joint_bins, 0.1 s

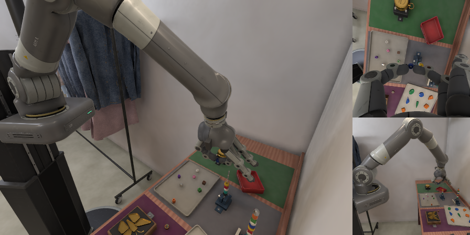R joints 29 45 24 90 -18 46 9, 705 -72 1051, 18 19 -96, 87 -49 7, 8, tips 0 -18 158, 30 112 167, 0 14 160, -30 113 166. Torso joints 913. Base. Camera 588 -534 1431, -6 90 -42, 100 6 0

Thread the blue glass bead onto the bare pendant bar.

127 128 123 124 130 129 137 7 128 128 128 128 128 128 128 128 128 128 128 128 128 128 128 128
